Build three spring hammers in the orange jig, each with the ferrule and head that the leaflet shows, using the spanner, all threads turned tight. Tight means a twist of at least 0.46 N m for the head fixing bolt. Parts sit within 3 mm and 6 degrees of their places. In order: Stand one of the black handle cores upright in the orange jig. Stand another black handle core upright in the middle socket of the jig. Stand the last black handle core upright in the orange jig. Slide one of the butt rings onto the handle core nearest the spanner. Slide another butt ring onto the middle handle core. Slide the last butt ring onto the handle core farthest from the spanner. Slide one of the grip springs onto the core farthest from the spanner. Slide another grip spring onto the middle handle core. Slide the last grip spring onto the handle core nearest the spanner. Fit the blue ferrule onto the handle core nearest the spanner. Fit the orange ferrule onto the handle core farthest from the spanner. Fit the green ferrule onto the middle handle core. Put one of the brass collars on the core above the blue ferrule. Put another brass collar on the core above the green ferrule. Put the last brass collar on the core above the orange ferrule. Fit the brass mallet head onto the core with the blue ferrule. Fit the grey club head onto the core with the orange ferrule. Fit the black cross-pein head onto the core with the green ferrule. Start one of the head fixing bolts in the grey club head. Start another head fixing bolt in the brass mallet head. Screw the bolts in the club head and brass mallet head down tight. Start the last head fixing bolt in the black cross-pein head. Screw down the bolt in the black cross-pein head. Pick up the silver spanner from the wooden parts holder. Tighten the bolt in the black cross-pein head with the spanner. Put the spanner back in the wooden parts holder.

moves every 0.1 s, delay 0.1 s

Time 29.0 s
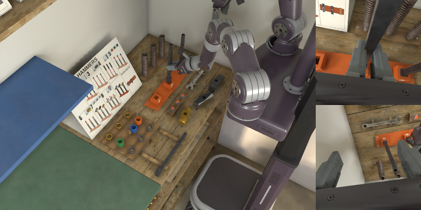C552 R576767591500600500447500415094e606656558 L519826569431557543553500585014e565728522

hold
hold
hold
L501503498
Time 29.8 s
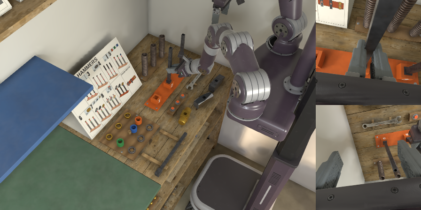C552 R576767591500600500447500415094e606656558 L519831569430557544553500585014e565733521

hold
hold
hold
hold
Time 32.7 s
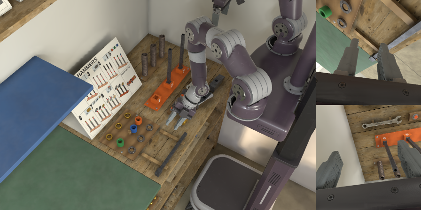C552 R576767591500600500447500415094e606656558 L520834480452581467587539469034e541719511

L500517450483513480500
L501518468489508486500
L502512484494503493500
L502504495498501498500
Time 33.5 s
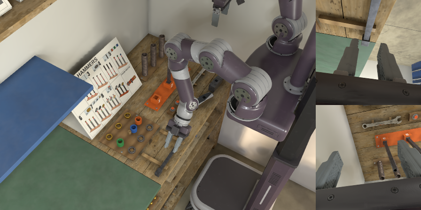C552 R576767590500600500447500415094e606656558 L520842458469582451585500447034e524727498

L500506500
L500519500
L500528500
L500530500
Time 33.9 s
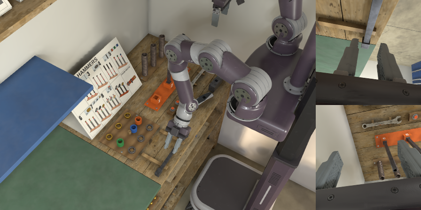C552 R576767590500600500447500415094e606656558 L519845458469582451585500447034e524731498

L501527500
L501523500
L501515500
L500507500
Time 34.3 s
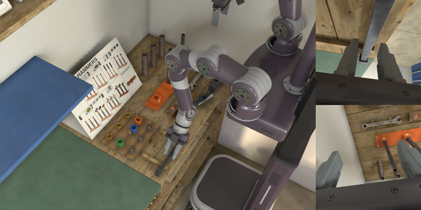C552 R576767590500600500447500415094e606656558 L519857458469582451585500447034e526743497

L500501500
hold
L501499499500500500466
hold
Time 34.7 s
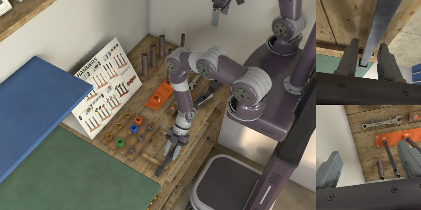C552 R576767590500600500447500415094e606656558 L519859459469582451585500447034e526744497

hold
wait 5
L501500500
hold
hold
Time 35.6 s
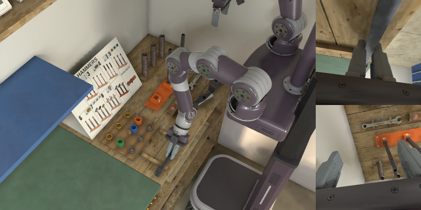C552 R576767590500600500447500415094e606656558 L519859459469582451585500447014e526744497

hold
L501493499
L500485500501500500500
L498475505504498504500
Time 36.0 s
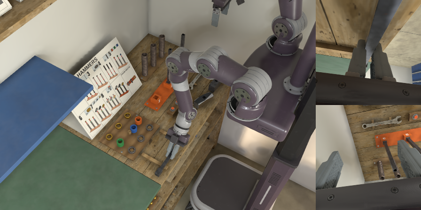C552 R576767590500600500447500415094e606656558 L520858459469582451585500447014e526744497

L497466512507494508500
L493463526513489515500
L488465538520485521500
Re499500501 L486469545525483523500e517471517
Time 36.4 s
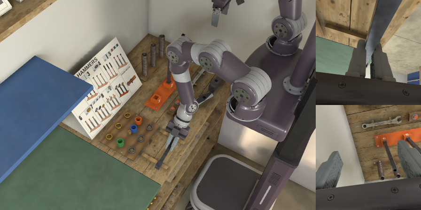C552 R576767590500600500447500415094e606656558 L518846465464583458588516455014e527731500

L486470548528482522500
L487473549530482519500
L488474550531483517500
L488475553533484515500
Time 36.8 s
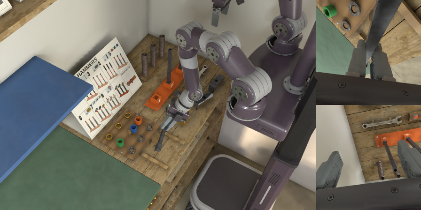C552 R576767591500600500447500415094e606656558 L512834484447582480585553493014e536719506

L488476553534484512500
L488477553536485509500
L489479554536486507500
Re499500500 L490481556537486504500e513498499
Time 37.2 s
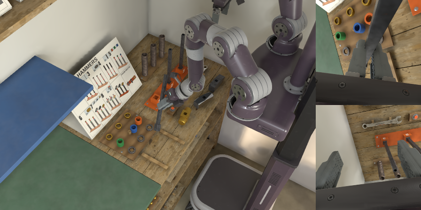C552 R576767591500600500447500415094e606656558 L508825507435576506571557542014e543712509

Re499500501 L490484556538487501500e514503493
Re498500501 L491490556539489499500e514513489
Re499500502 L493496553536491497500e513522489
Re499500501 L496504538526494497500e509526492
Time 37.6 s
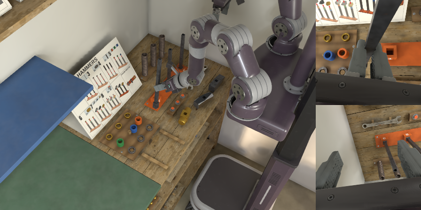C552 R576767591500600500447500415094e606656558 L504819531431565532558523578014e548713506

Re499500501 L498510519514497498500e505524495
L500509507e501516498
L500502501502500500500e500507500
Le500501500
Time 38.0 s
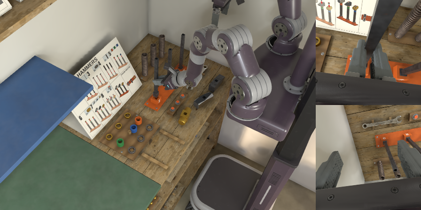C552 R576767591500600500447500415094e606656558 L502823542431558543553500585014e551722504

hold
L501499499
L501501500
Re499500501 L501504500e503508498
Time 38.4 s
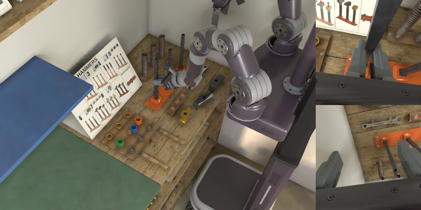C552 R576767590500600500447500415094e606656558 L503823542431558544553500585014e551722504

L501506500e502510497
Re500501499 L501506499e503510497
Re500500500 L501505498e502509497
Re499499501 L501504498e502508497
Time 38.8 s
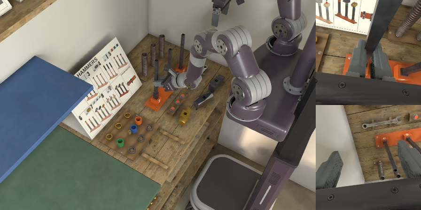C552 R576767591500600500447500415094e606656558 L503827543431558544553500585014e551726503

hold
hold
hold
L501498499
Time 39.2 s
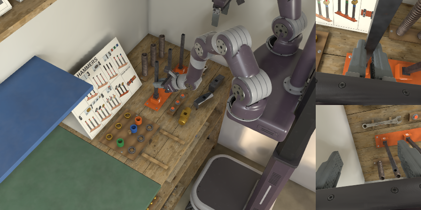C552 R576767591500600500447500415094e606656558 L503828542431558544553500585014e552728502

L501499499501500501500
L501503499
L501508499
Re499500501 L501512499e503516497
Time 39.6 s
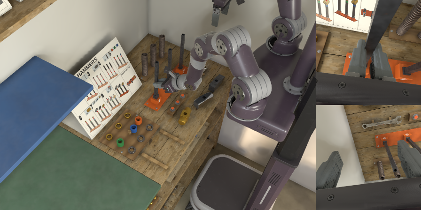C552 R576767590500600500447500415094e606656558 L503829542431557544553500585014e552729502

Re499499501 L501511499e504516495
L501506499
hold
L502499499500500501500
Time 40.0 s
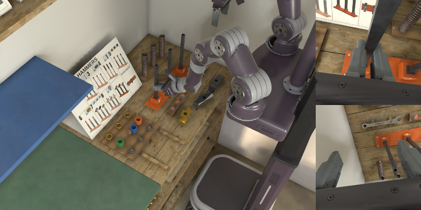C552 R576767591500600500447500415094e606656558 L503834543431557544553500585014e553734501

hold
L501499499
hold
hold
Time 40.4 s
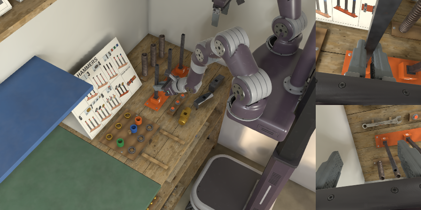C552 R576767591500600500447500415094e606656558 L503834543430557543553501585014e553735501

L501499499500500499520
hold
hold
hold
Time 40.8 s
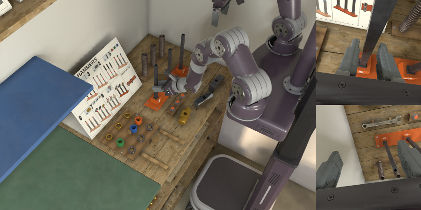C552 R576767590500600500447500415094e606656558 L503834543430557543553501585034e553734501

hold
hold
hold
L505499496e505501495
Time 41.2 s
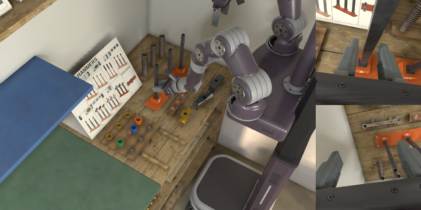C552 R576767591500600500447500415094e606656558 L503834543431557543553500585034e553734501

L511498492e509500493
Re501501500 L518497486501499500500e514498491
L520498480501497500514e516498489
L511504466500491500500e511502490
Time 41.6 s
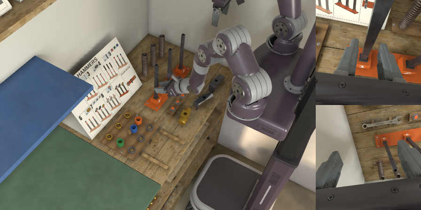C552 R576767591500600500447500415094e605656559 L507833540430557543553500585034e556734498

Re501500500 L497509455499485500500e501505492
L479509450499481499500
L465503449499478499500
L459497449499478499500
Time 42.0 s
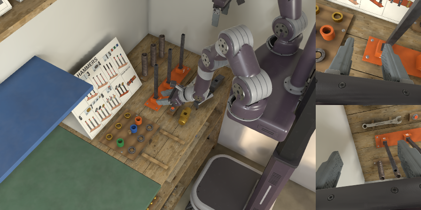C552 R576767591500600500447500415094e606656558 L506836523424558529536500593048e557735494

L460496449499478499500
L463495448500477499500
L466496445500477499500
L470499443500477498500
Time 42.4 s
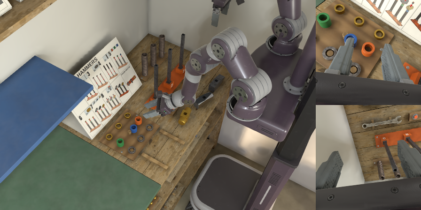C552 R576767590500600500447500415094e606656558 L489835503420560504505500600048e547733489

L475504442500478498500
L479511442501479499500
L484519445501481499500
L490523459500487499500
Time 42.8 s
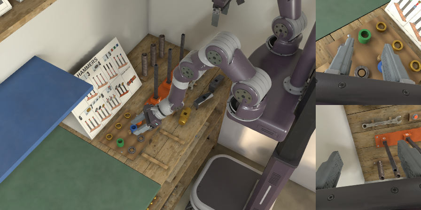C552 R576767590500600500447500415094e606656558 L477837479424562480474500597048e537735481

L495522475500493500500
L499513489500497500500
hold
hold
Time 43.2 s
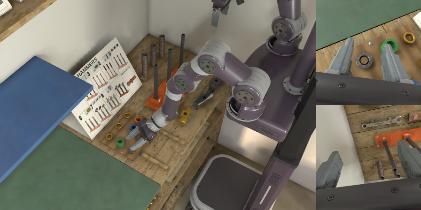C552 R576767590500600500447500415094e606656558 L474846467428563470462500592048e533743476

hold
hold
hold
L500510499
L499520500
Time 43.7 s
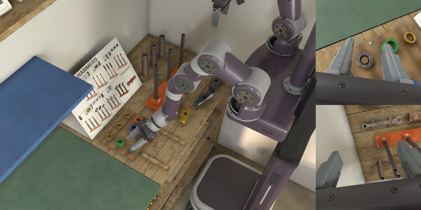C552 R576767590500600500447500415094e606656558 L474846467428563470461500592048e533743476

L499523500
L500520500
L501517500
L501514500500500500500
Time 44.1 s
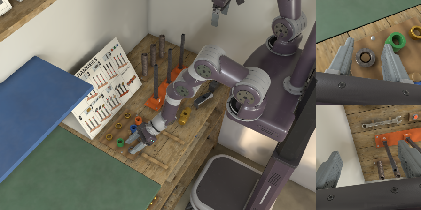C552 R576767590500600500447500415094e606656558 L474855467428563470461500592048e533752476

L501508500
hold
hold
L500501499501500500460
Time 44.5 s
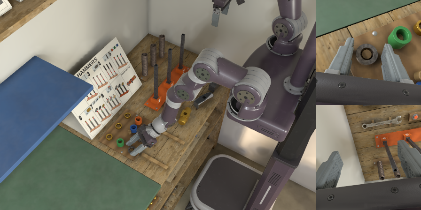C552 R576767590500600500447500415094e606656558 L474859467428562470461500592048e534757476

L501501499501500500460
L500501500501500500463
hold
hold
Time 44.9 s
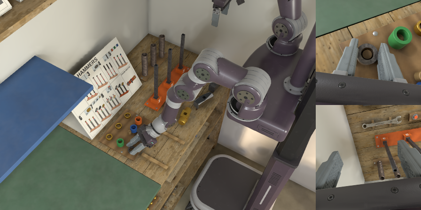C552 R576767590500600500447500415094e606656558 L474859467428562469461500592035e534757476

hold
L500493500
L501484501
L505472509500501500500
L513465518500502500500
